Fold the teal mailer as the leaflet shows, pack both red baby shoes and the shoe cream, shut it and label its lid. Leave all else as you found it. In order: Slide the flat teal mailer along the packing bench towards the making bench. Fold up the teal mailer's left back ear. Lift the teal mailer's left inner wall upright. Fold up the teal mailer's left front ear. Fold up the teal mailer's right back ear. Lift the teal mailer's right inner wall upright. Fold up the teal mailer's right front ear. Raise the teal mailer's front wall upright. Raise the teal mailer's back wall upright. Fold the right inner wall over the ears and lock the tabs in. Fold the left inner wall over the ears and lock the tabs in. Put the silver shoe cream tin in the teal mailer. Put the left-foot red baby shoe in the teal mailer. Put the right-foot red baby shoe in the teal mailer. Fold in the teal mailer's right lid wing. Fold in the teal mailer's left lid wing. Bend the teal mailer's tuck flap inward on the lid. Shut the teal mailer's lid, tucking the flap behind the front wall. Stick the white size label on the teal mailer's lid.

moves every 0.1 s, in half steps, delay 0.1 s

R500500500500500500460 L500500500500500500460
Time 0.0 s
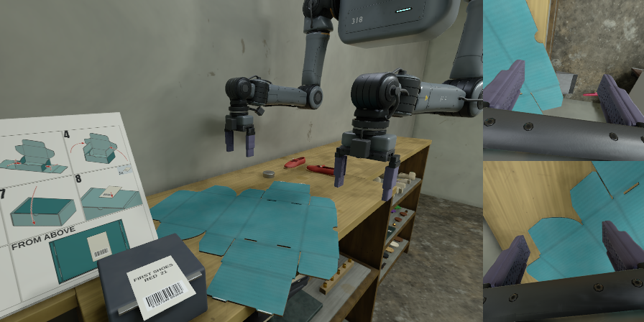C516 R498553457500600500566500425094e571507509 L566556376500600500566500425094e647506416

R523504500500492500460 L489502493501506502460
R558510501500480500460 L470506481499516504460
R592516501500470500460 L453510470498524507500
R613518502500462500460 L439512460497530510460
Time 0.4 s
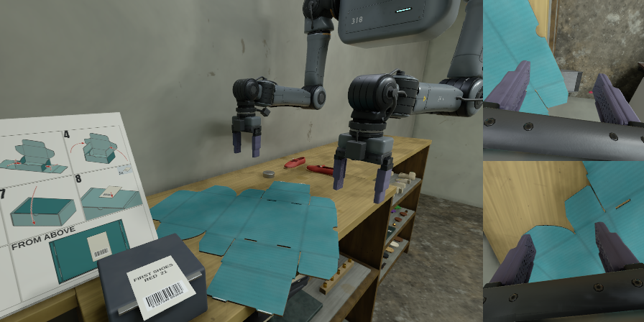C516 R507554457500600500573500432070e575507512 L562557373498600500559501419074e644506415

R624520502500458500460 L434514458498534511460
R626522502501456502460 L431514457498534511460
R626520502500456500461 L431512457495534510460
R626520502500456500500 L431512457495534510460
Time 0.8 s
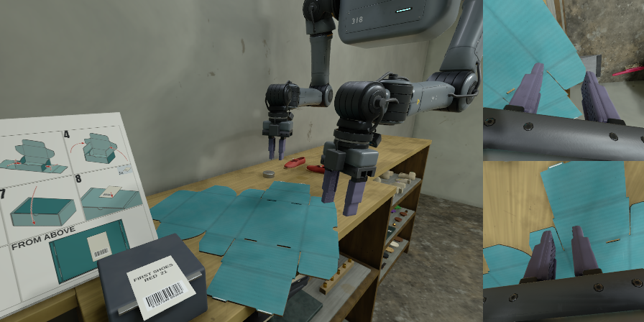C516 R538559457499600500593501463010e591505531 L545561362489599500534503406036e629501407

R627522499500456500500 L433514456496532512464
R626522502500456500500 L434512458494532513500
R611518501500462500500 L442510461493530511500
R585514501500470500500 L453508470494524508500
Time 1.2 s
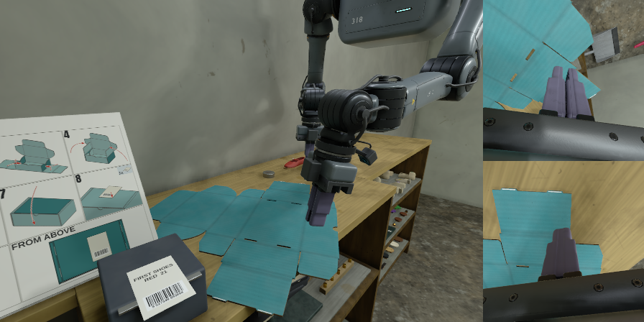C516 R563563457498600500600502491000e587502543 L532563354482598500512502401000e621495399

R551510501499482498500 L472504480498514505500
R520504501 L491502493
L499502498
R497500499500500500500
